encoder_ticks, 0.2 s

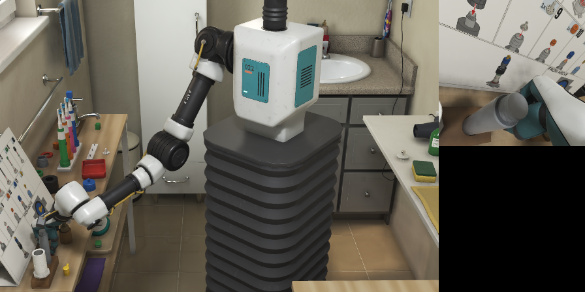R joints 24 9 54 -30 -72 85, 497 -415 23, 0 0 -100, 18 -98 0, 6, tips 15 31 125, 16 60 126, 6 43 74, -10 40 66, -21 39 60. Torso joints 426. Base. Camera 1263 836 1040, -70 -56 -44, -63 78 0
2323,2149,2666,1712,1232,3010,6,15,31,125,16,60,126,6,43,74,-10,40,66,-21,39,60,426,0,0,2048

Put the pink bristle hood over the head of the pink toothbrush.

2323,2149,2666,1712,1233,3010,0,16,44,121,17,48,121,6,43,72,-10,40,64,-21,40,58,426,0,0,2048
